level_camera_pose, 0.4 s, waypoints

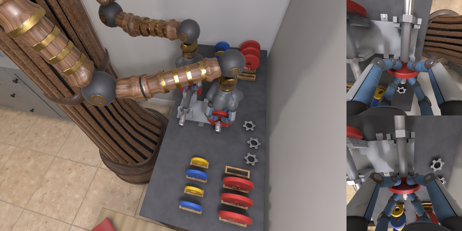R 137 706 452, 0 100 0, 44 0 -90, 30, tips 0 -26 176, 25 -2 176, -2 24 175, -25 3 176. L 17 705 631, 0 100 1, -83 1 -56, 28, tips 0 24 176, 24 2 175, -3 -23 175, -25 -2 176. Base. Camera 1621, -8 84 54, 100 9 0
R534676363500600500544500410030t500500500i500500500m500500500r500500500 L504676408500600501417501444028t500500500i500500500m500500500r500500500 B500500500

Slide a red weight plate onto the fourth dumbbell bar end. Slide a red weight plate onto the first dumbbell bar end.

R535662355500600500545500411041t500495503i505502503m502506503r495498503 L515661414517599497416512447041t500506503i507498503m503492504r494502503
